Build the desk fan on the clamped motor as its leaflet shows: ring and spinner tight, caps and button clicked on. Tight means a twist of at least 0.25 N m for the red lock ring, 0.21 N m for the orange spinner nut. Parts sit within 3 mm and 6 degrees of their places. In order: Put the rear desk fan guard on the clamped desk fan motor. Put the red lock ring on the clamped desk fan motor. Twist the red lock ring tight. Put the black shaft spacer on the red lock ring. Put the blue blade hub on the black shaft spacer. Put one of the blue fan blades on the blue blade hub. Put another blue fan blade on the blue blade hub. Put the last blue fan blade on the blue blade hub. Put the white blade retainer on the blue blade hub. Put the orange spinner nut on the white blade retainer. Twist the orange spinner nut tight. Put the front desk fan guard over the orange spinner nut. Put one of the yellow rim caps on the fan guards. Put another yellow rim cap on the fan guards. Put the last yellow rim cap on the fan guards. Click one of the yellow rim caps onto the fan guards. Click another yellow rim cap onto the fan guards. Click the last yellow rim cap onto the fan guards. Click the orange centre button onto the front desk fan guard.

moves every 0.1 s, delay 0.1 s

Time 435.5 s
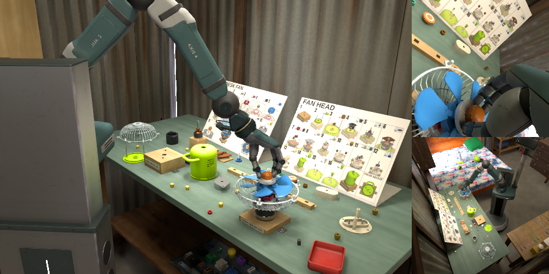C519 R543613492507597477596499527026t514526624i521570625m503564625e460490494

R501499498512517503500
R501499497514519502500
R501500496514520502500
R501499496514520501500t507531487i499487496m501484495
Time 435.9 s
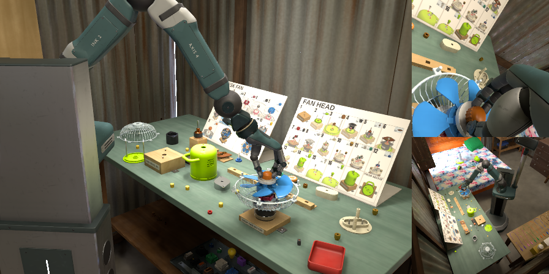C519 R543613492501600496600500501018t511531623i522562623m503565625e461490493

R500499496514520499500
R500499496514520498500
R499500495514519497500
R499501496511516498500t512532487
